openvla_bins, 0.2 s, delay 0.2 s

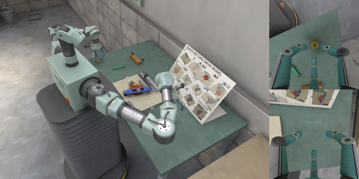R 230 101 1213, 34 63 70, 0 75 -67, 75, tips 0 -46 147, 39 23 146, -39 22 146. L -305 -267 1733, 1 72 70, -61 -55 57, 41, tips 0 29 147, 25 -15 146, -25 -14 146. Base. Camera 1057, -1 -72 -70

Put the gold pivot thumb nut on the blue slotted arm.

128 128 128 128 128 128 135 128 128 128 128 128 128 128 128 128 127 131 131 128 129 128 75 128 128 128 128 128 128 128 128 128 128 128 128
